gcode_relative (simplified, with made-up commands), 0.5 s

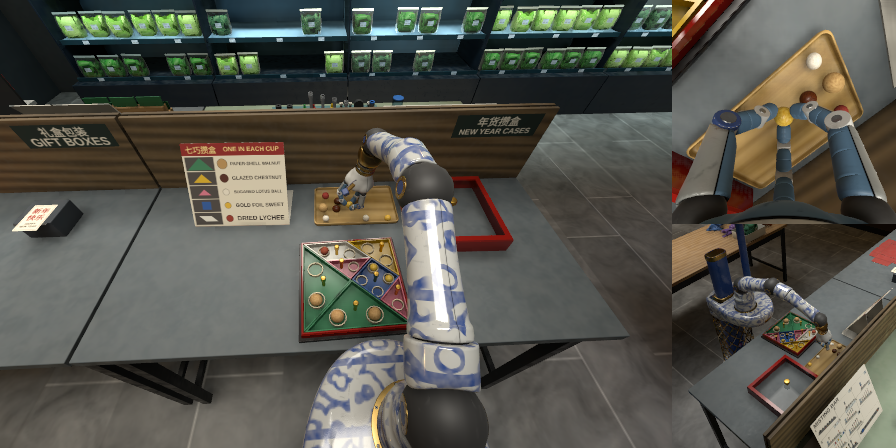R 689 66 77, 4 25 -97, 92 37 13, 18, tips 0 -17 146, 14 8 146, -15 8 146. Base. Camera 19 147 750, 65 -3 -76, -5 -100 0

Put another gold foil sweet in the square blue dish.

G91 G1 X-121.6 Y-8.3 Z9.7 A0.4 B0.0 C2.8 S2.7
